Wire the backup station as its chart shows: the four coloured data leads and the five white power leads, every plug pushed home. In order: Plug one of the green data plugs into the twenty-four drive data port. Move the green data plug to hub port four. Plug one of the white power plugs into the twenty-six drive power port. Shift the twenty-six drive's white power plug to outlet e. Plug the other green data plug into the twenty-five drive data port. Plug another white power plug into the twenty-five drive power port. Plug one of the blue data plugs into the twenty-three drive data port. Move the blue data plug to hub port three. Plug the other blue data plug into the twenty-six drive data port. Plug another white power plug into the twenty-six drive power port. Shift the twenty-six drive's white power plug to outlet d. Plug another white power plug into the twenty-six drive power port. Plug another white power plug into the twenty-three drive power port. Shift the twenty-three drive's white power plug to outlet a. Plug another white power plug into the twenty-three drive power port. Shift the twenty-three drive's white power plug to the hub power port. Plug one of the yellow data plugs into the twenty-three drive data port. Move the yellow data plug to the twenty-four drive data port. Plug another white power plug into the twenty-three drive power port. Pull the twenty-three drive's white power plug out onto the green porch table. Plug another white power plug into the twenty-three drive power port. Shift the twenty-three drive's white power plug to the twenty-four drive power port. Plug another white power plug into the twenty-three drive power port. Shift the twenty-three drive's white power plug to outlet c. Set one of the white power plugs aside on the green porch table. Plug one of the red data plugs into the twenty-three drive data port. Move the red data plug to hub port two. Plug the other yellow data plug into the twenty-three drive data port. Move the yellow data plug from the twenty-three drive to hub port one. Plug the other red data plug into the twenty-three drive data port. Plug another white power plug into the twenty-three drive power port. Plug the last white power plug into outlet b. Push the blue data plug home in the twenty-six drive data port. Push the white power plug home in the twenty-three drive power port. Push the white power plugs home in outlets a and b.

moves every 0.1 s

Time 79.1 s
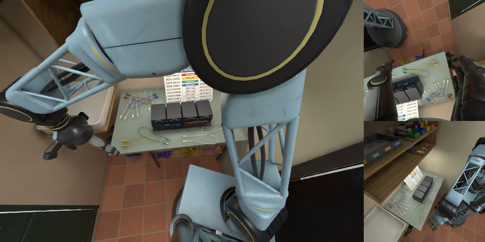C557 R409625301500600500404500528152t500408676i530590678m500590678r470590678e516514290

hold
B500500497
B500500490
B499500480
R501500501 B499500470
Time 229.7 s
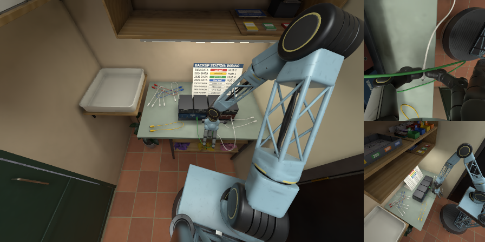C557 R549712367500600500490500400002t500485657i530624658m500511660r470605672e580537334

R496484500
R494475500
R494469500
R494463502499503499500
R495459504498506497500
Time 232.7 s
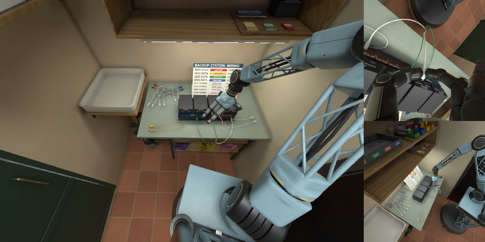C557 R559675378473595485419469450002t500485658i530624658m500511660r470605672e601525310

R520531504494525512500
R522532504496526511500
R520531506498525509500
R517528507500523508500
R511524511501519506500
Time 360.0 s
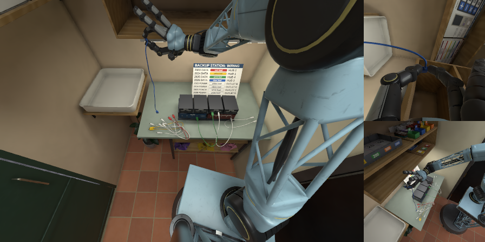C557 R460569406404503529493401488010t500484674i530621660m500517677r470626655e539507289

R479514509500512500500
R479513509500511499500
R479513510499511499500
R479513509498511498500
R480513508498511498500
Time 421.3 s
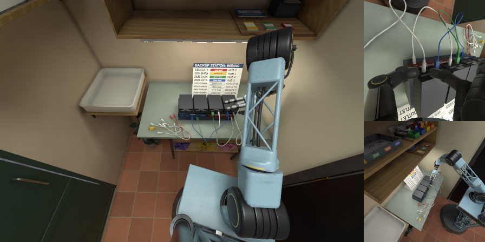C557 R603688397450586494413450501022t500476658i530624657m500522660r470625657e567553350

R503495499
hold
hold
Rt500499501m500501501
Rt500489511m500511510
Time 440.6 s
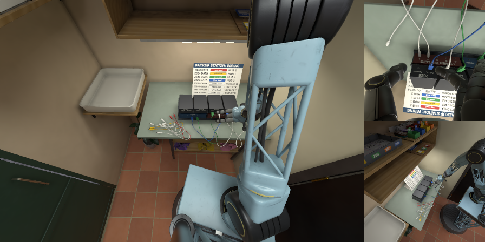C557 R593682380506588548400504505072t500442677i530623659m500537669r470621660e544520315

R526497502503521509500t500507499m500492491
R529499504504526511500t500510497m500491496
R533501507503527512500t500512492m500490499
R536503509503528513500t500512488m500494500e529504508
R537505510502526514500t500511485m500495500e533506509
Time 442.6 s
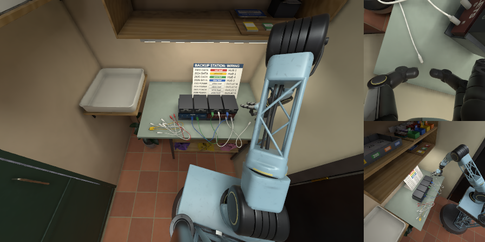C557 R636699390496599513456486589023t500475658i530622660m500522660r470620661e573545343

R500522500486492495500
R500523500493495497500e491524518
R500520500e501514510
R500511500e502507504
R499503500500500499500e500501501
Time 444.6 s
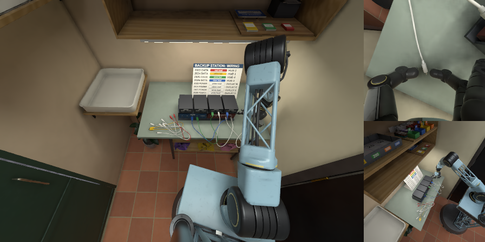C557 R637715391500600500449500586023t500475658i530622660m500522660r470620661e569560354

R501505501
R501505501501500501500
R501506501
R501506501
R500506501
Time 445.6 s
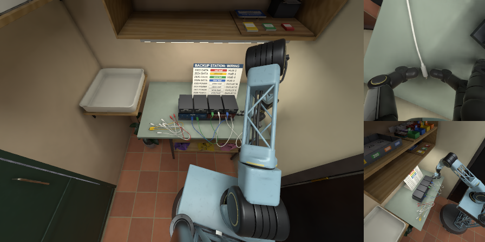C557 R637721392499600500449499586023t500475658i530622660m500522660r470620661e572564356

R500505500
R500504500
R500504500
R500505500r500502498
R500500500r500503497
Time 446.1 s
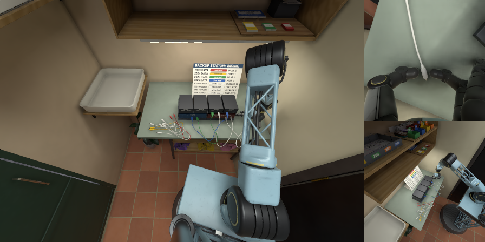C557 R637722392500600501449499586023t500475657i530622660m500522660r470620661e572565357

Rr500504497
Rr500505496
hold
Rr500503497
hold
Rt500502500i500503497m500498500
Rt500505500m500495500r500502498
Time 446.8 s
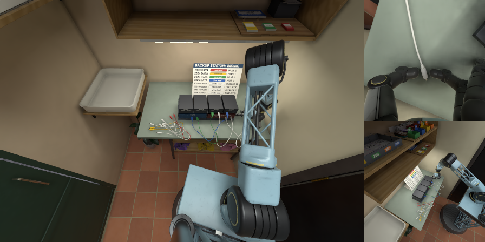C557 R637722392500600500449499586022t500476658i530622660m500521660r470623659e572565356

hold
Rt500504500m500495500
R500501500t500503500m500495500
Rt500503500m500495500
Rt500503500m500495500
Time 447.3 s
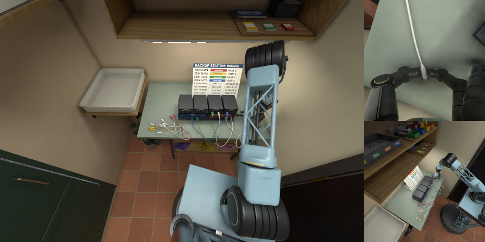C557 R637722392500600500449499586010t500481658i530621660m500514660r470622659e572565356

Rt500504500m500495500
Rt500503498i500503497m500494497r500502498
Rt500510494i500499500m500484490r500499501
R500501500t500516489i500496503m500474481r500495504
Rt500517489i500493505m500473480r500492506
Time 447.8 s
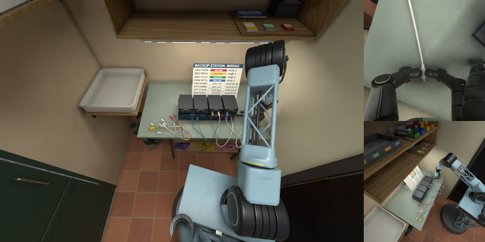C557 R637722392499600501449499586003t500484656i530618663m500510658r470620662e572565356

Rt500518489i500492506m500473481r500491507
Ri500493505r500492506
Ri500494505r500492506
Rm500472481r500492506
hold
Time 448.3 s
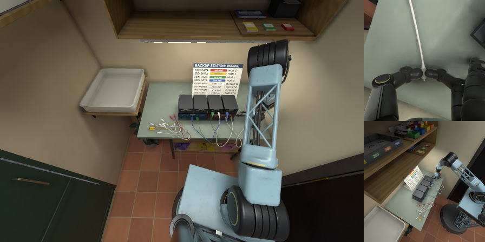C557 R637722392498600502449497586003t500484657i530614666m500510659r470614666e574564356

R500500500500500500500
R500498500499500499500
R501496498497500498500i500495503m500472480
R499491499
R499485500i500496502
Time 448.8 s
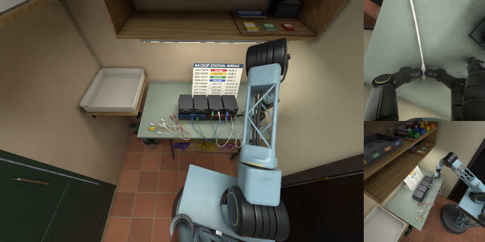C557 R637719391499600501449499586003t500484657i530608670m500510659r470609670e572563355

R501480500i500495503
R500479500i500494503
R500486501i500494503
hold
Ri500495502
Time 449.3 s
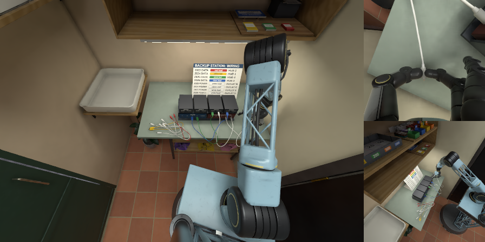C557 R637712392500600501449499586003t500484657i530600674m500510659r470608670e568559353

hold
Ri500495502
Ri500510494r500507495
R500500500i500518489
Rr500507495
Ri500517488r500507495
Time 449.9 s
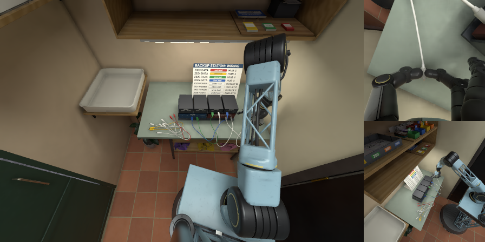C557 R637712392500600500449499586003t500484657i530611667m500510659r470614666e568559354

Ri500512491r500507494
Ri500509493r500507494
Ri500506495
Ri500504497r500507494
hold
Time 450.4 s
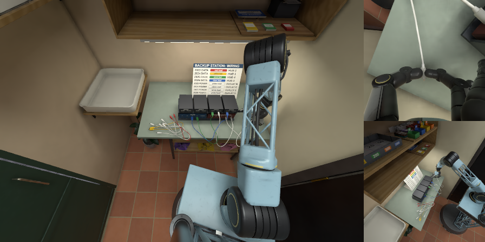C557 R637712392500600500449499586003t500484657i530625656m500510659r470619662e568559353

hold
R498494499501503501500
R497488499503507501500
R496483498504513499500e492483490
R495481499504519496500e481484491
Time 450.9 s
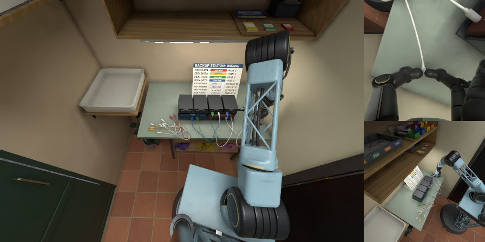C557 R636708392500600504458496590003t500484657i530626656m500510659r470621660e567556351

R493472502503523494500e465485492
R491461505502522493500e456484490
R486451505502511497500e465475482
R481449504503497502500e484466472
R477461498503484507500e506463468
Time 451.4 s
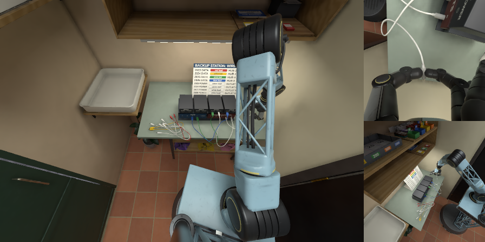C557 R631688393507599509480493598003t500484657i530626656m500510659r470621660e552543342

R471478492503476510500e521467470
R470493488504472512500e529475476
R471501486504472512500e531484483
R473506485503471512500
R474508487503471512500
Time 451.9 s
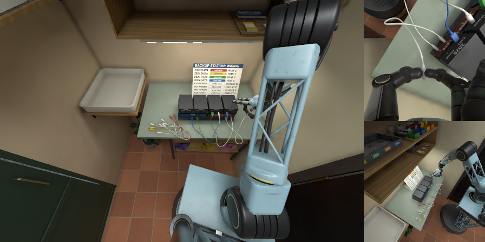C557 R616683388486598513445481581003t500484657i530626656m500510659r470622660e564532331

R475510487503471513500
R476510488503471513500
R477511491503471512500
R478512494503471512500
R481513498503473511500
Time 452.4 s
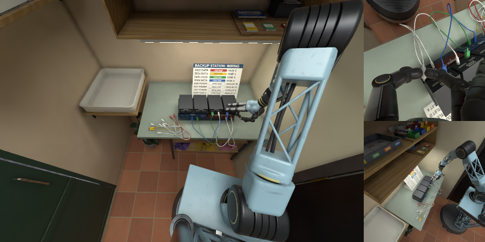C557 R602688382460592504416462539003t500484657i530626656m500510659r470622660e576535333

R486513501502475510500
R491513506502480509500
R494513511501484507500
R498513515501491504500
R500513516e507516511
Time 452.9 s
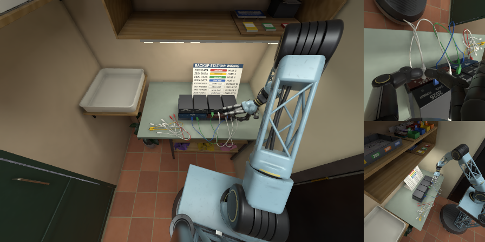C557 R598695386450586491414451509003t500484657i530626656m500510659r470622660e582546341

R500509511e506510506
hold
hold
hold
hold
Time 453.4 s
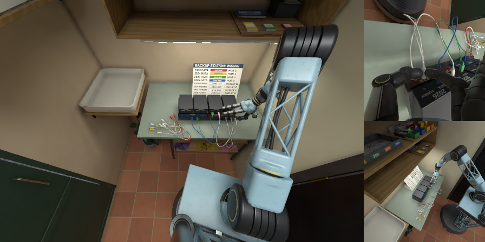C557 R598697389450586491414450509003t500484657i530626656m500510659r470622660e583548343

R501499509502501500500
R501498516504502500500
R501498513
hold
R500499500
hold
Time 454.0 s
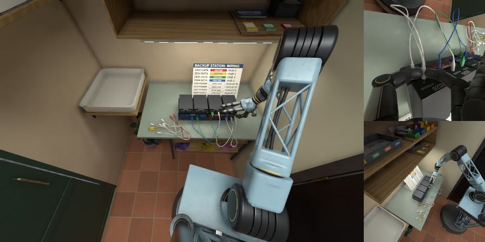C557 R598696393450586495414450509003t500484657i530626656m500510659r470622660e584548343

hold
R499502501499500500500
R498504503497500500500
hold
hold
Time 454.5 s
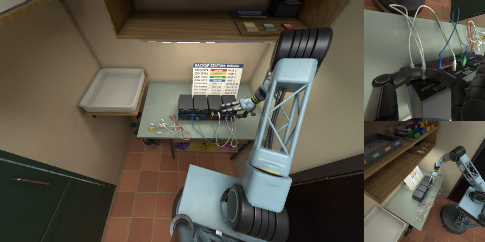C557 R598698394449586493414450510003t500484657i530626656m500510659r470622660e583550344

hold
hold
hold
hold
R500500501499499500500
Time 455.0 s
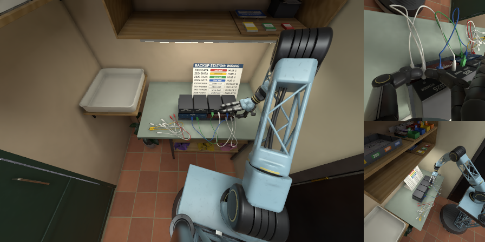C557 R598697394449586493414450510003t500484657i530626656m500510659r470622660e583550344

R500500503
R499500505499499500500
R499500505
R500500506
R500500506
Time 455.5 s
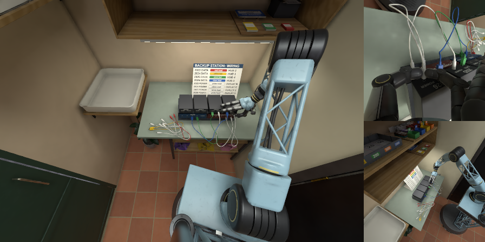C557 R598697396450586491414450510003t500484657i530626656m500510659r470622660e582551346

R500501507
R499501507
R499501508
R499501509
R499501510
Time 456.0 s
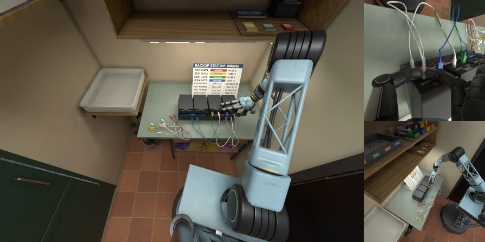C557 R598697398450586491414450510003t500484657i530626656m500510659r470622660e582552346

R500501508
R500501508
hold
R500501507
R500501504
R499501502
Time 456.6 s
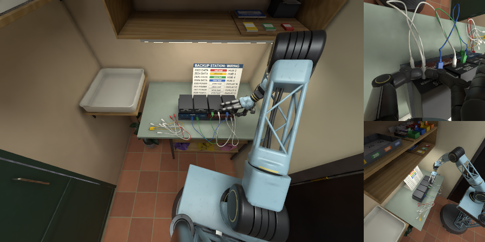C557 R598697398450586492414450509003t500484657i530626656m500510659r470622660e582552346

R499501501
hold
hold
R500501501t500512493m500480488r500504497
Rt500503499m500495498r500501499
Rt500499500m500499500r500499500
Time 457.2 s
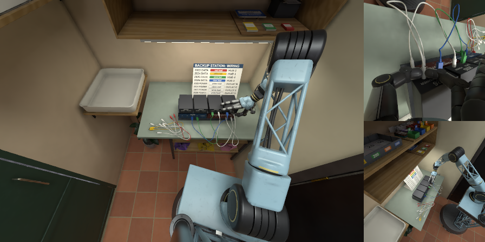C557 R598697398450586492414450509004t500484657i530626656m500511660r470623659e582552346

Rm500500499
R500499500t500499499m500500499r500498502
R502496499t500499500r500497503
R505491498t500496500m500503500r500497503
R508486498t500492500m500509500r500502499
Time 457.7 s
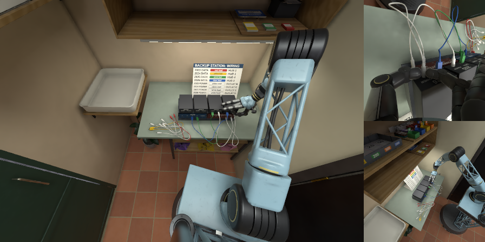C557 R599695397450586491414450509009t500481657i530626656m500513659r470619662e582551345

R511480497t500493500i500499501r500504496
R513476496t500496501r500505496
R513473496m500503501
R510472497r500505496e502486488
R506472498e501485488
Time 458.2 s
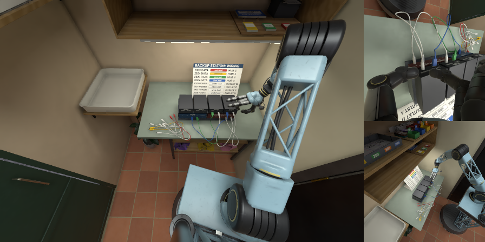C557 R604682395450586492414450510023t500476658i530625657m500521660r470623658e583545340

R503472499r500502498e498486488
R502477499
R501483500
R501491500
hold
